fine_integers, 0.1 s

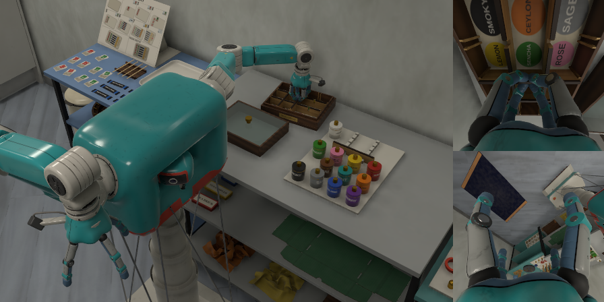R 309 -459 1306, 0 0 -100, 0 100 0, 126, tips 0 -73 123, 72 0 123, 0 72 123, -72 0 123. L 39 770 858, -4 2 -100, 77 -63 -4, 3, tips 0 8 122, 9 0 122, 0 -9 123, -9 0 122. Base. Camera 916 -810 2109, -48 59 -65, 80 60 -3
30877,-45878,130587,-4,-31407,5,12610,0,-7256,12321,7241,0,12327,0,7240,12327,-7243,0,12326,3867,76972,85757,-28115,-13281,434,348,0,794,12164,858,0,12229,0,-895,12257,-873,0,12215,0,0,0

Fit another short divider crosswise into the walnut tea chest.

30895,-45877,130581,-10,-31406,7,12610,0,-7253,12323,7235,0,12329,0,7235,12329,-7235,0,12329,3822,76894,85137,-28123,-13274,425,0,0,-1511,10363,-2590,0,8779,0,2685,8818,2562,0,8978,11,7,0
